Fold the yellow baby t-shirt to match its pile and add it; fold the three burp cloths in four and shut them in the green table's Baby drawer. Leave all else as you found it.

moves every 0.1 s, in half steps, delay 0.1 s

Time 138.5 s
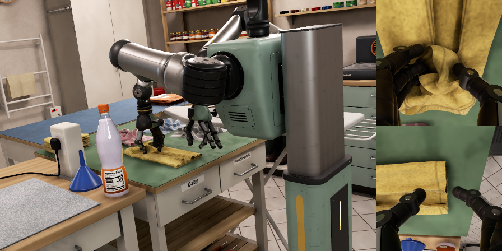C514 R496608614479597490573509432034t500473645i523598633m500525647r477603629e555499667 L448616639500600500427500432034t500527645i523472648m500475646r477468650e450518569

L501506498i500502499r500503499
Li500502499r500503499
L501504496i500502499r500504499
Li500502499
Lr500504499
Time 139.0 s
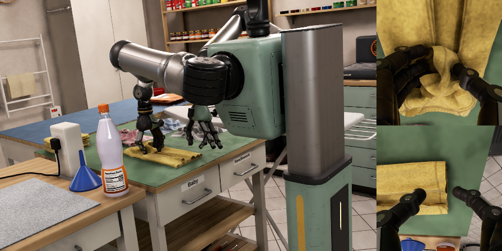C514 R496608613479597490573509432034t500473645i523598633m500525647r477603629e555499667 L448616639500600500427500432034t500527645i523475647m500475646r477472648e450518569

hold
Lr500503499
Lr500503499
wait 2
Lr500502499
hold
L501498498i500462502r500453499
L499478496500502500500i500423483r500407464
L498456493500506500500i500426479r500415464
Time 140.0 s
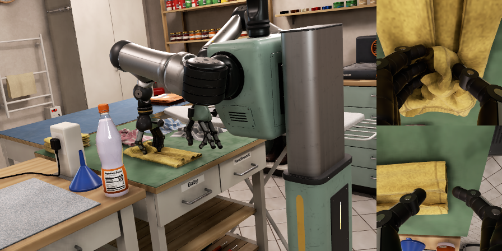C514 R496608614479597490573509432034t500473645i523598633m500525647r477603629e555499667 L448616639500600500427500432034t500527645i523459650m500475646r477455650e450517568

L496442491502512499500i500451476r500452469
L495444488502518499500i500484488r500496496
R501498496 L494456477502524499500i500496497r500508509
L496470470502528501500r500507507
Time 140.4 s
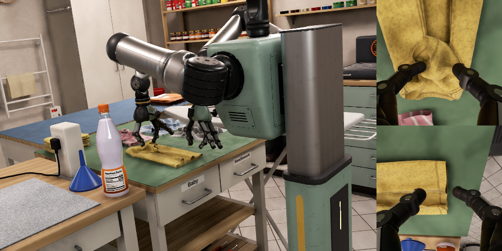C514 R496608613479597490573509432034t500473645i523598633m500525647r477603629e555499667 L447605637500600501420501440034t500527645i523397628m500475646r477391623e448510563

L497478462504530501500r500505505
L501480454504532499500i500501501
L503482447502532499500
L506484443502532499500e477474450
